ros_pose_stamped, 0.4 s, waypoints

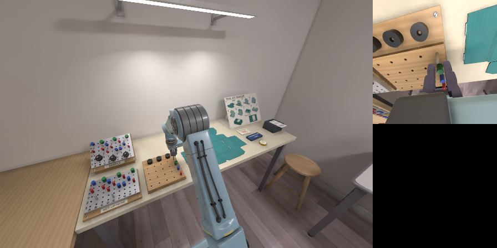R 590 -18 56, 0 0 -100, 0 -100 0, 16. Camera 22 147 609, 79 -36 -50, -42 -91 0
pose: {position: {x: 0.5897, y: -0.0178, z: 0.0560}, orientation: {x: -1.000, y: -0.001, z: -0.002, w: 0.000}}
gripper: {position: 0.0164}

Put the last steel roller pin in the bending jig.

pose: {position: {x: 0.5896, y: -0.0182, z: 0.0305}, orientation: {x: -1.000, y: 0.000, z: -0.002, w: 0.000}}
